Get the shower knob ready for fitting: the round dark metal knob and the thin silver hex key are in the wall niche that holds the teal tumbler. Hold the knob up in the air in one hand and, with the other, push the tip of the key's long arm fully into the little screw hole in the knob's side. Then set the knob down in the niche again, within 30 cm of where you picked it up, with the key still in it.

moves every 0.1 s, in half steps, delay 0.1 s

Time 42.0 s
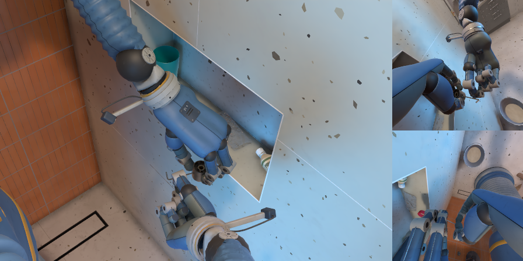C549 R497726404460500592492600496000t528564677i534585679m511571603r481568591e512621261 L513722411513599509414506550029t528455697i542402699m511399699r481431590e410583468

R498480500486500526500
R497482503487498524500 L496498501500502500500
R497488503493498514500
R500492502r500500499 L496498499
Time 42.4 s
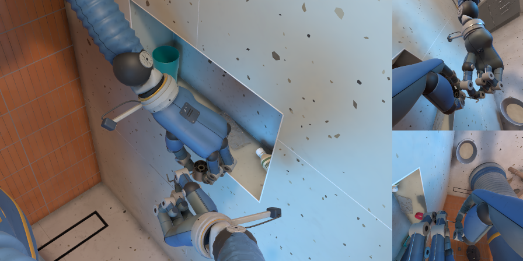C549 R497724404461502592479597489000t529564676i534586678m511570610r481566598e514616266 L513722411512599511411506545029t528455697i542402699m511399699r481431590e410584469

R498496500500500502500
hold
R496496499m500500499 L494496500
hold
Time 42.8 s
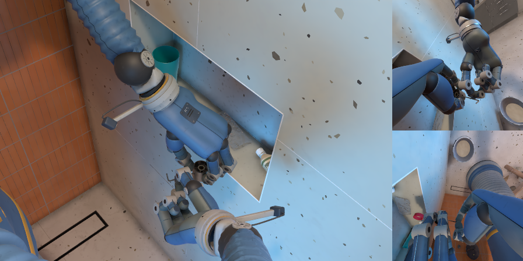C549 R498724404461502592476596488000t529564676i534586678m511570610r481566597e514615267 L513722411512599511412506546029t528455697i542402699m511399699r481431590e410583468

hold
hold
hold
R496496501
hold
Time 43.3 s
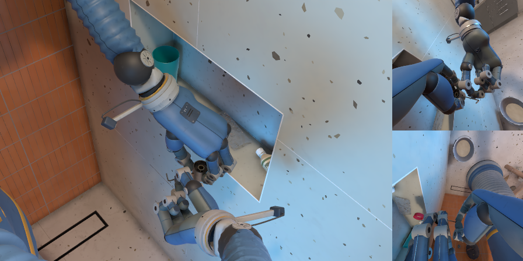C549 R498724404461502592476596488000t529564676i534586678m511570610r481566597e514615267 L512722411512599511412506546029t528455697i542402699m511399699r481431590e410583468

hold
hold
R498496499t501501499i500501500m500500501r500500501
R499496496t501494499i499507500m500500505r500499504
R499498496t500488500i498513501m500500509r500499508 Lt501475493i498511497m500510496
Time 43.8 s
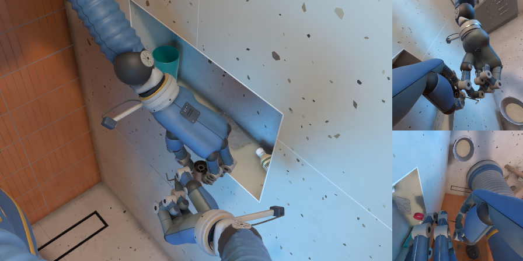C549 R498724405461502592476596488000t529564676i534586678m511570610r481566597e514615267 L512722411512599511412506546029t528455697i542402699m511399699r481431590e410583468

R497500497t500486500i498513500m500500509r500499508
R495504497t500491500
R496504499i499503500
R496502499
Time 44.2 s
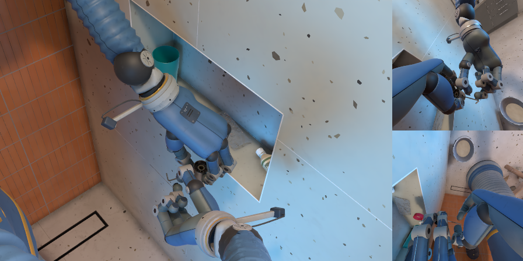C549 R498724404460502592476596488008t529550676i532600678m511570619r481565606e514616267 L512722411512599511412506546029t527455697i542402700m512398699r481431590e410583468

hold
Rt500501500
hold
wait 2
R495498503504500501500
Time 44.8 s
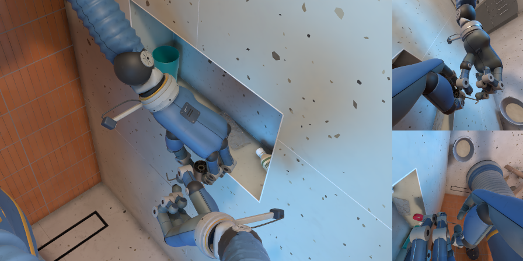C549 R498725404461501592476596488009t529550675i532601679m511570620r481565607e514616267 L512722411512599511412506546029t527455697i542402700m512398699r481431590e410583468

R492498508507500502500
R490498511509500504500
R491496513511500503500
R491496513511500503500
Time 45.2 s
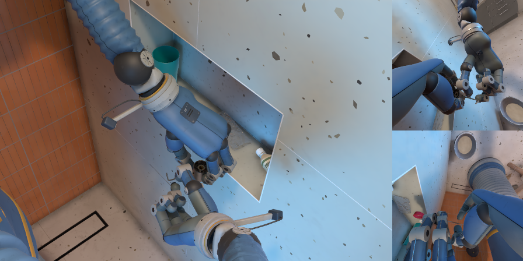C549 R497725406460497592474596492009t529550675i532600679m511570620r481565607e515619266 L512722411512599511412506546029t527455697i542402700m512398699r481431590e410583468

R490496511511500501500
R491496506
hold
hold
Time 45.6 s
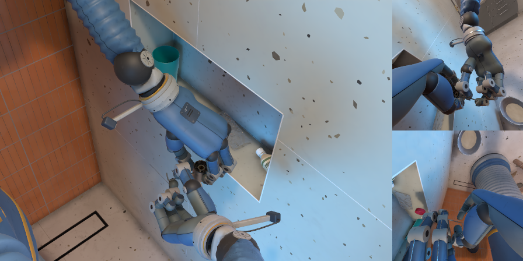C549 R496725407460491591473596497009t529550675i532600679m511570620r481565607e515625265 L513722411512599511412506546029t527455697i542402700m512398699r481431590e410583468

hold
Rt500503501i500497500
Rt500504501i500496500
Rt500504500i500496500
Rt500503500i501496500
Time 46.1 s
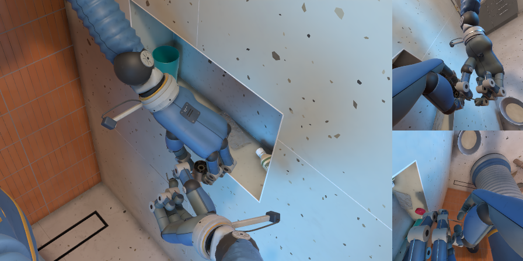C549 R496725407460491591473596497006t529552676i532598679m511570620r481565607e515625265 L512722411512599511412506546029t527455697i542402700m512398699r481431590e410583468

Rt500503500i501496500
Ri501496500
Rt500503500i500496500
Rt500504500i500496500
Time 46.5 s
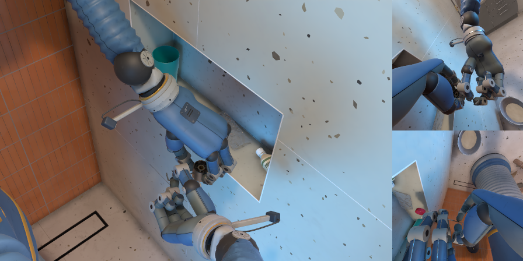C549 R496725407460491591473596497000t529556676i533594679m511570620r481565607e515625265 L512722411512599511412506546029t527455697i542402700m512398699r481431590e410583468

Ri500496500
Rt500504500i500496500
Rt500504500i501496500
Rt500504500
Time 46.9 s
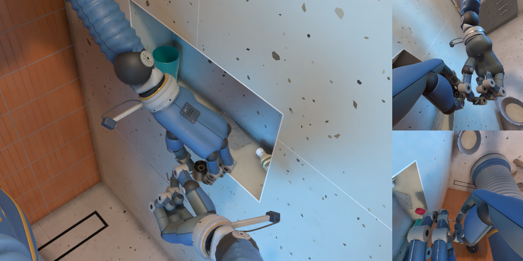C549 R496725407460491591473596497000t529560676i533589679m511570620r481565607e515625265 L512722411512599511412506546029t527455697i542402700m512398699r481431590e410583468

Rt500500499i500500499
Rt500502498i500497498m500500498r500500498
Rt501504497i501495497m500499495r500500495 Lt503475493i497512496m499511496
Rt501506497i501493497m500499495
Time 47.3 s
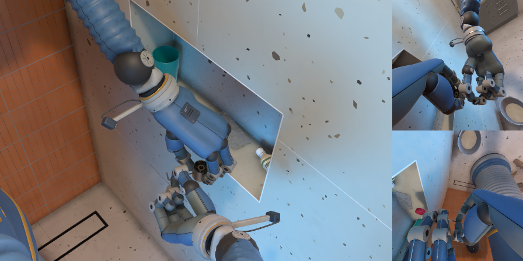C549 R496725407460491591473596497000t529561676i533588679m511570620r481565606e515625265 L512722411512599511412506546029t527455697i542402700m512398699r481431590e410583468

Rm500499495r500500495
Rt501506498m500500495r500500495
Rm500500495
Rm500500495r500501496
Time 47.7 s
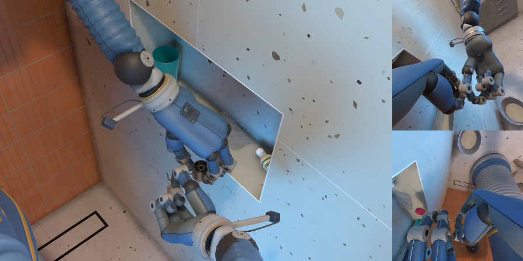C549 R496725407460491591473596497000t529562675i533586678m511569613r481565599e515625265 L512722411512599511412506546029t527455697i541402700m511398699r481431590e410583468

Rm500500495r500501496
hold
R498496499500500502500m500500495r500501496
R500494498499496504500
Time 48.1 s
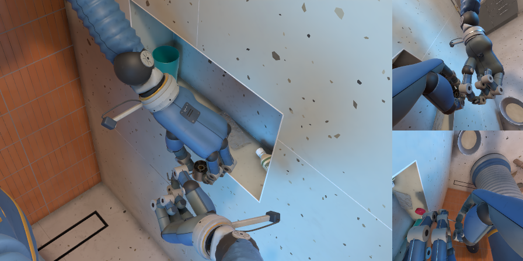C549 R496725407460491591473596497000t529562676i533586678m511569607r481566594e515625265 L512722411512599511412506546029t527455697i541402700m511398699r481431590e410583468

R501492496498490507500m500501497r500502497
R503492495496486509500m500502498r500502498e516494533
R503492497496486509500e517496535
R502494500498490507500e513500526
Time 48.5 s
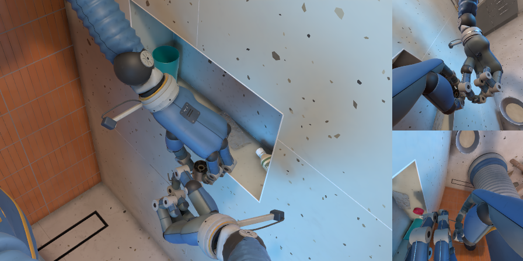C549 R496724407457491590470595495000t529562676i533586678m511570603r481568591e516624267 L512722411512599511412506546029t527455697i541402700m511398699r481431590e410583468

R500494500
R500496500
hold
hold
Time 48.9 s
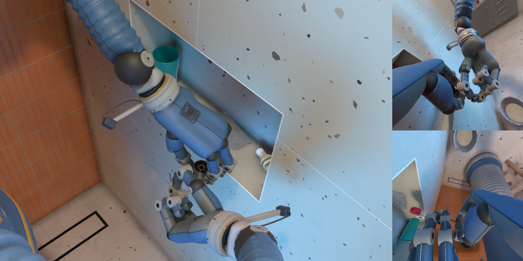C549 R497724406453491588467594492000t529562676i533586678m511571602r481569590e517623270 L513722411512599511412506546029t527455697i541402700m511398699r481431590e410583468

hold
hold
R496496499
hold
hold
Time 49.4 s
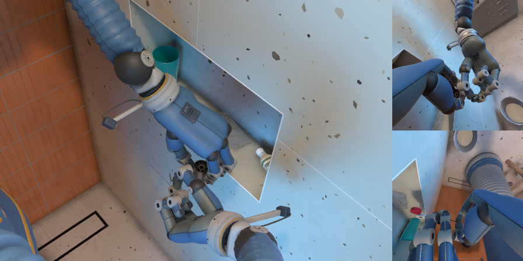C549 R497724406453490588467594492000t529563675i533586678m511571602r481569590e517624270 L513722411512599511412506546029t527455697i541401700m511398699r481431590e410583468

hold
hold
R498498500t502504498i501496498m500501499
R500498502t500501499i500499499m500500499
R503496503t500499500i500501500m500499500
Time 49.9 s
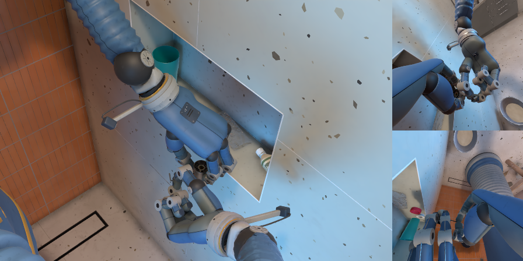C549 R497724406453490588467594492000t529562675i534586678m511572601r481569590e517624270 L513722411512599511412506546029t527455697i541401700m511398699r481431590e410583468

R503496503t500498500i500502500m500499501
Rt501497500i500503500
R498498500t500496500i499504500
R498498500t500491500i498510500m500499508r500498507
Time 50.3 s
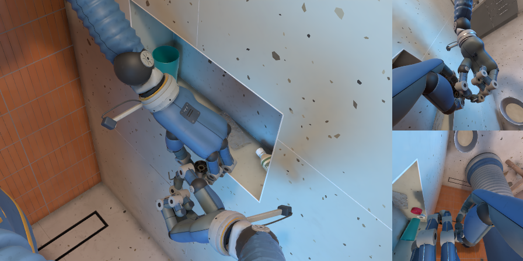C549 R498724407453490588467594492000t529560676i533589678m511571602r481569590e518624271 L512722411512599511412506546029t527455697i541401700m511398699r481431590e410583468

R498500500m500500509r500496510
Rm499500510r500496511
Rm499500509r500499508
Rm499500508r500500506 Lt501475493
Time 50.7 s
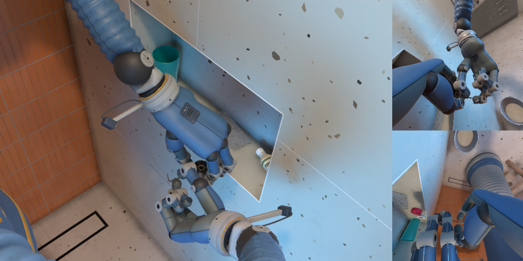C549 R498724407453490588467594492006t529552676i532598678m511570611r481565600e518624271 L512722411512599511412506546029t527455697i541401700m511398699r481431590e410583468

Rm500499505
Rm500500503r500500502
Rr500500501
hold
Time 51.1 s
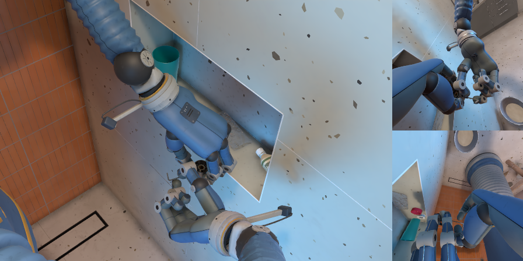C549 R498724407453490588467594492007t529551676i532599679m511569619r481565606e518624271 L512722411512599511412506546029t526455697i541402700m511398699r481431590e410583468

R494496500500504494500
R490496500503506489500
R485496499506508484500
R485498499506510484500
R487498499506510484500
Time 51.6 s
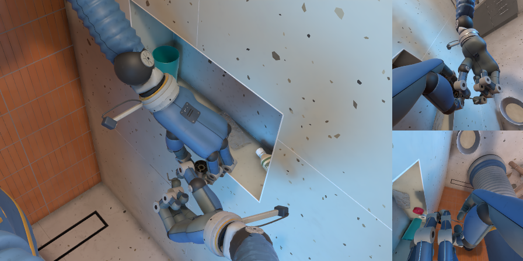C549 R497724407455491589472596495007t529551676i532599679m511570619r481565606e516624268 L512722411512599511412506546029t526455697i541402700m511398699r481431590e410583468

R489496499505510486500
R491496498504506491500
hold
hold
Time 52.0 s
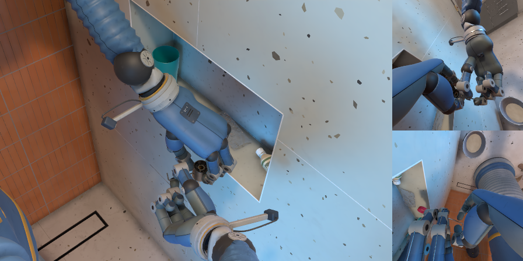C549 R496724407460491591481598501007t529551676i532599679m511570619r481565606e514626262 L512722411512599511412506546029t526455697i541402700m511398699r481431590e410583468

R496496501
hold
Rt501504500i501496500
Rt501505500i501495500
